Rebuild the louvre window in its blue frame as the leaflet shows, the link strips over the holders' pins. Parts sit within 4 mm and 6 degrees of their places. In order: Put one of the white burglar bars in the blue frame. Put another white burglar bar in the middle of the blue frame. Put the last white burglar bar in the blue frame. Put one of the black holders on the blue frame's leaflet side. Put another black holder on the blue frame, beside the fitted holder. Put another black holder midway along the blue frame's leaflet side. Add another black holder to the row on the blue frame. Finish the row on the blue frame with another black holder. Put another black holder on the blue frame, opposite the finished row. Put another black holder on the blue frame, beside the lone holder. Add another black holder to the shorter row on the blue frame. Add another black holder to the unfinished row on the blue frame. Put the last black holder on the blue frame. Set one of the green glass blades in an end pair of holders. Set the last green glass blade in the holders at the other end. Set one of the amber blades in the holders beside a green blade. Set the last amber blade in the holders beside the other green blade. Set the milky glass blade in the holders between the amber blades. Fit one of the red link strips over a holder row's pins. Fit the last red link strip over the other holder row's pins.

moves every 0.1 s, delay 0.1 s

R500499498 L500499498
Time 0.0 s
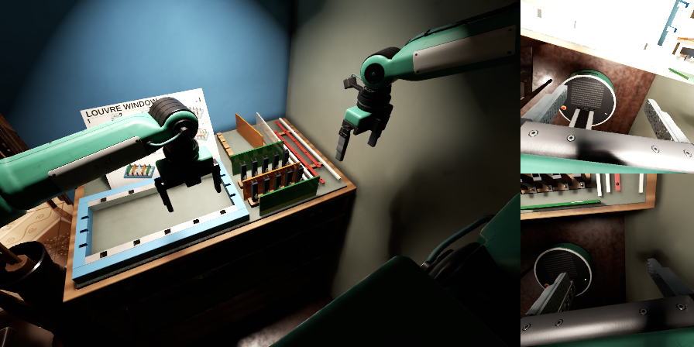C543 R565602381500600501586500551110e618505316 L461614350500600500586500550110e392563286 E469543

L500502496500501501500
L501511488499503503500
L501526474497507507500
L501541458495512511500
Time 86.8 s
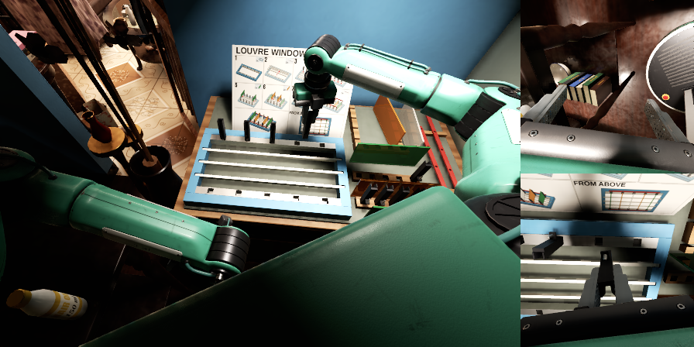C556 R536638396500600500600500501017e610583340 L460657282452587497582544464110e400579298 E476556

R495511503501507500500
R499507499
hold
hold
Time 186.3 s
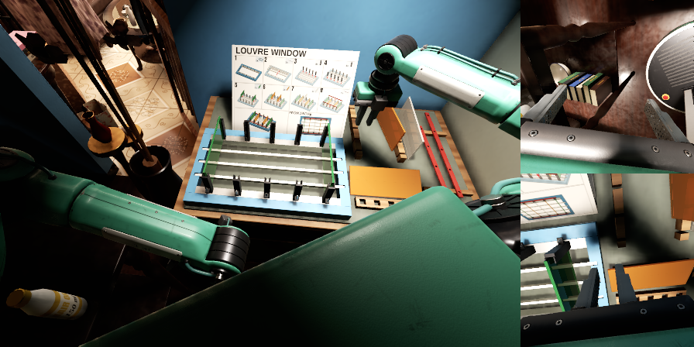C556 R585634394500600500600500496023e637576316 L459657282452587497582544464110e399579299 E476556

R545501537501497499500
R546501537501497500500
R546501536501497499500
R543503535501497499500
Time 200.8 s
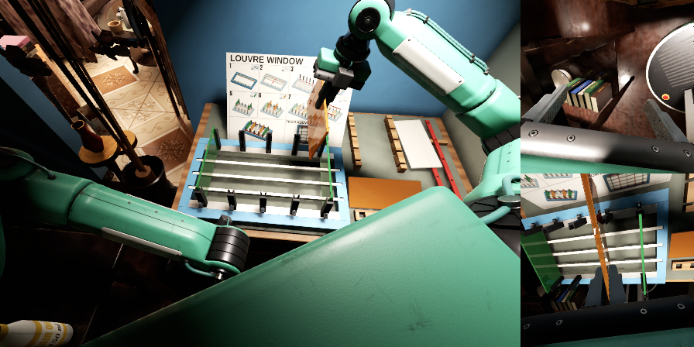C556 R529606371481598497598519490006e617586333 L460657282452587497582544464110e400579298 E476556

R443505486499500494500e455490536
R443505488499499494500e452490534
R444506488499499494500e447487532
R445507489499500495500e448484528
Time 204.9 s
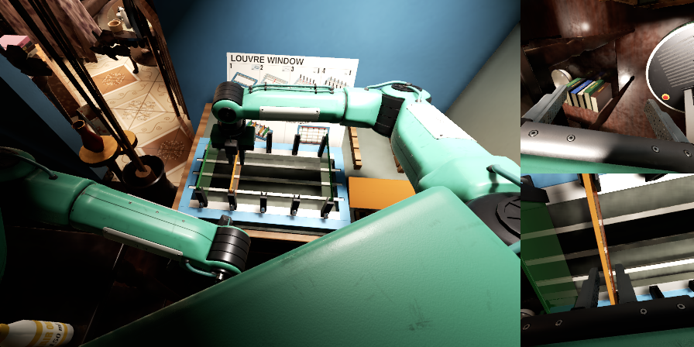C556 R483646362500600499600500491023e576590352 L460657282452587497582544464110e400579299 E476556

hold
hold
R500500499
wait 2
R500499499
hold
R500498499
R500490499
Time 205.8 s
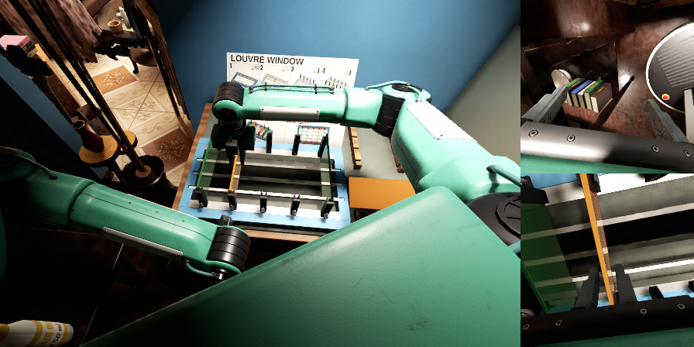C556 R484647362500600499600500490023e576590352 L460657282452587497582544464110e400579299 E476556

R500481499501500500505
R502476498500500500500
R506475497499498500500
R518478498497492500500
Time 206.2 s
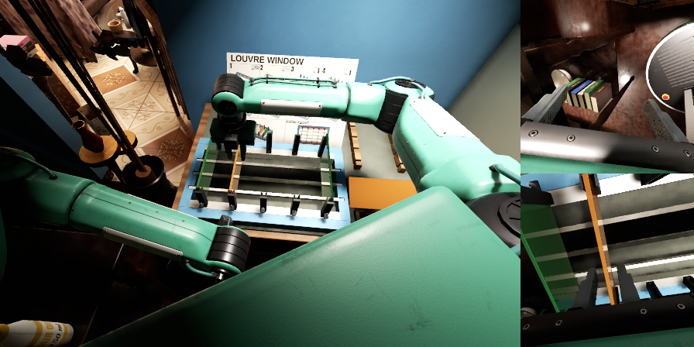C556 R484639362500600499600500491028e577586353 L460657282452587497582544464110e400579299 E476556

R533483498495487501500
R548489498493482502500
R558494498492478502500e553487484
R561497497492476503500e553486480
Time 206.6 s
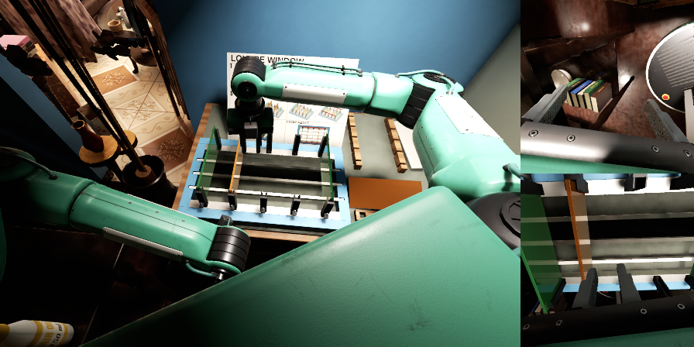C556 R501633362499600491599502513028e596581348 L460657282452588497582544464110e400579298 E476556

R560497497492476504500e550486477
R560498497491477504500
R561498498491477505500
R561498498492477506500
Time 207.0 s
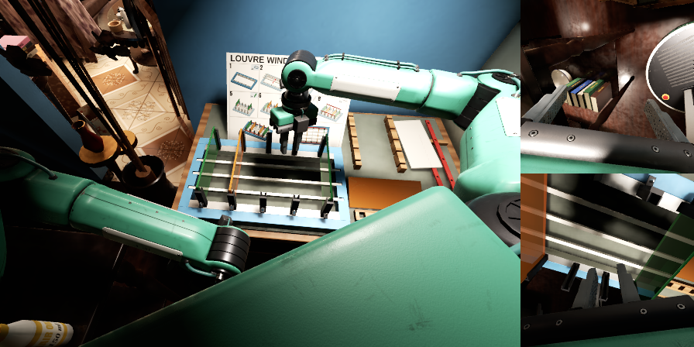C556 R528632361498597478588512547028e618575337 L460657282452587497582544464110e400579299 E476556

R561498497492477507500
R561497497492477508500
R561497498492477508500
R560498498492477509500
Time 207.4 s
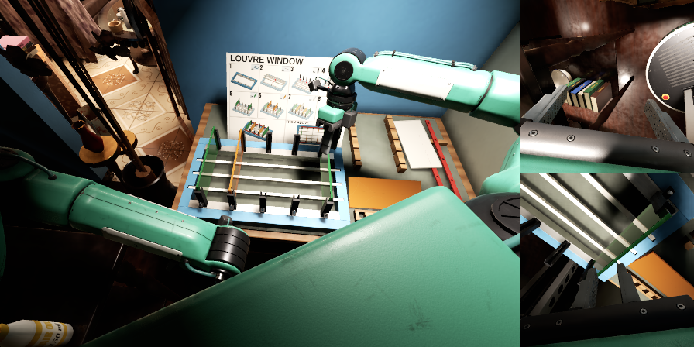C556 R555631360497594465564529571028e633567323 L460657282452587497582544464110e399579299 E476556

R560498498492478510500
R560499498492478510500
R559503498492479510500
R551514498493482510500
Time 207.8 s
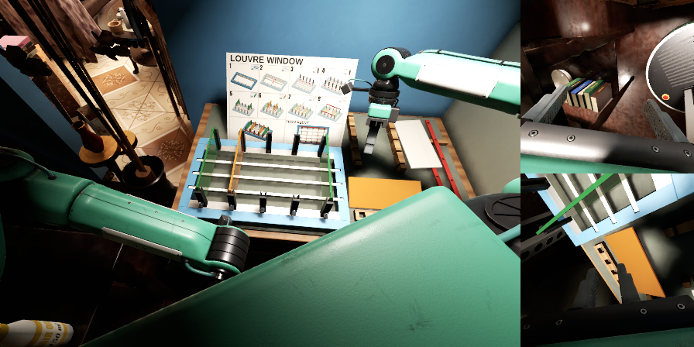C556 R582631360496588452532546583028e640562313 L459657282452587497582544464110e399579299 E476556

R542527498495485509500
R531541498497489506500
R521549498498493504500
R511547498499496502500e490516513
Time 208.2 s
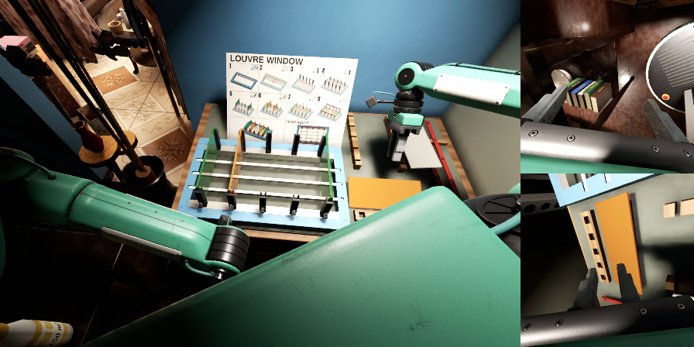C556 R599646360496583445510555583028e640565313 L459657282452587497582544464110e399579299 E476556

R504539499500498501500e490515512
R500527499e492510510
R500517498e494509507
R499507499
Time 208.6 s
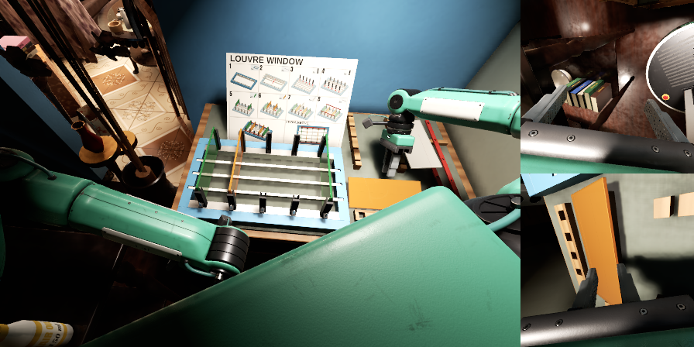C556 R601661359496583444506556583028e637569317 L459657282452587497582544464110e399579298 E476556

hold
hold
hold
hold
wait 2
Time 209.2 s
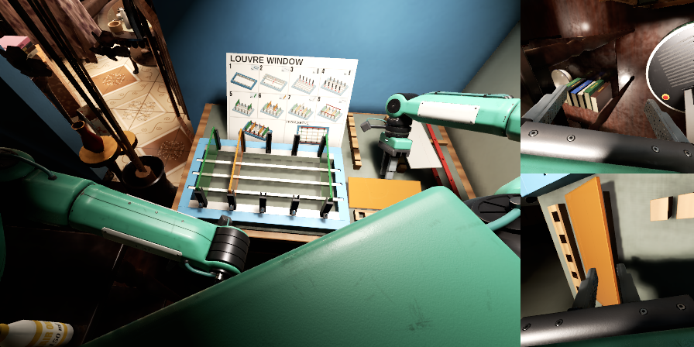C556 R601663359496583444506556583028e637569317 L459657282452587497582544464110e399579298 E476556

hold
R499502496
R499506494
R499508493499500500500
R498506494
R499503496
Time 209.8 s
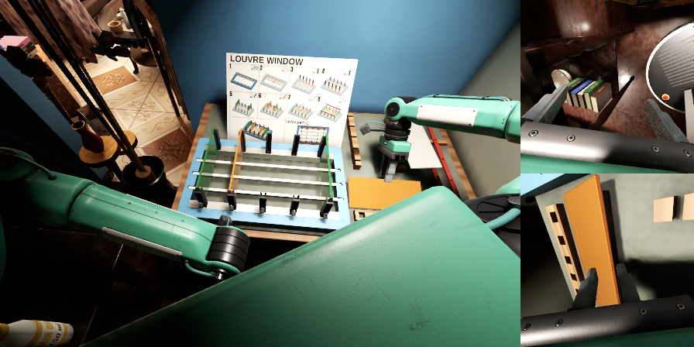C556 R601666357496583444506557582028e637571317 L459657282452587497582544464110e399579298 E476556

hold
hold
hold
R499499498
R499501496
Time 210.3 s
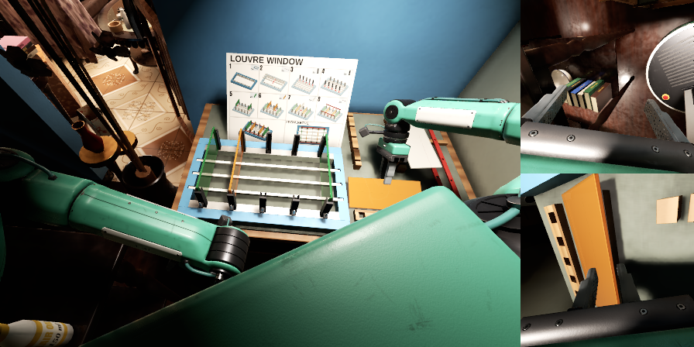C556 R601667357496583444506556582028e637571317 L459657282452587497582544464110e399579298 E476556

R499503495
R500503495
R499503495
R499501496
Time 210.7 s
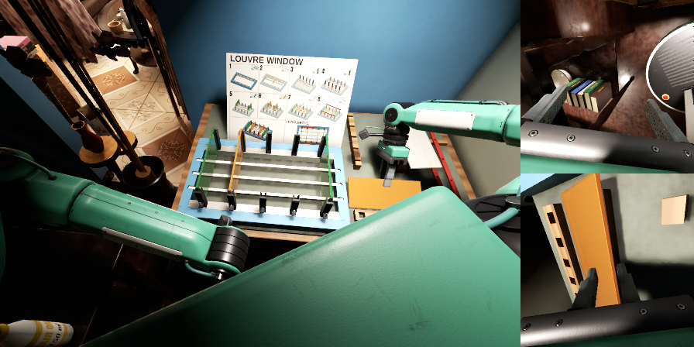C556 R601668355496583444506556582028e637571317 L459657282452587497582544464110e399579298 E476556

hold
R500499498
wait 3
R499496497
R499493496
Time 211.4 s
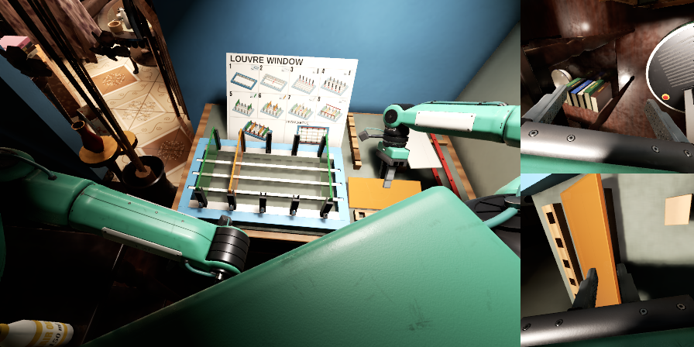C556 R601668355496583444506556582028e637570316 L459657282452587497582544464110e399579298 E476556

R499491495
R499489493
R499488491500501500500
R499488488
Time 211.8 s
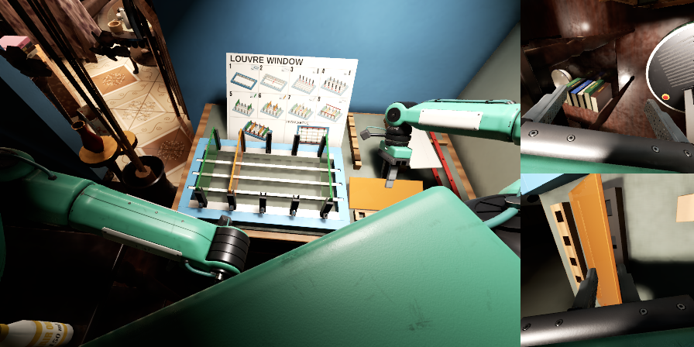C556 R601664352496583444507556582028e639568314 L459657282452587497582544464110e399579298 E476556

R499489486
R499491485500501500500
R499495485
R498498486500501500500
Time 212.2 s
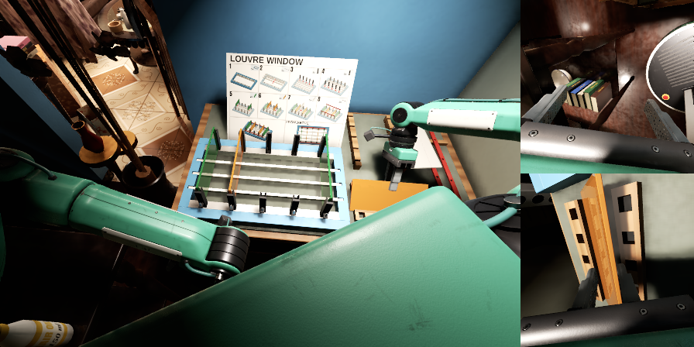C556 R600661347495583444508556582028e642564310 L459657282452587497582544464110e399579298 E476556

R498500488
R499500490500500500472
R499500492
hold
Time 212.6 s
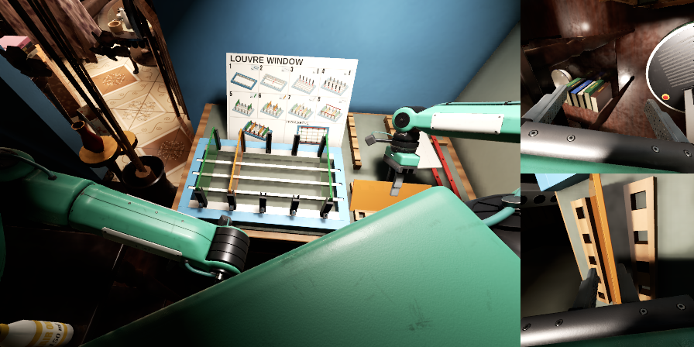C556 R600661343495583444508556582007e643562309 L459657282452587497582544464110e399579298 E476556

hold
R500501500
R500500498
R500499497
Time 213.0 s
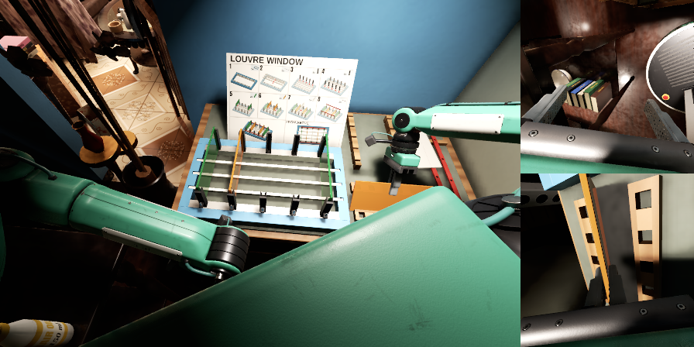C556 R600661343495582443508557582006e643562309 L459657282452587497582544464110e399579299 E476556

R500495497
R500491498
R499491499
hold
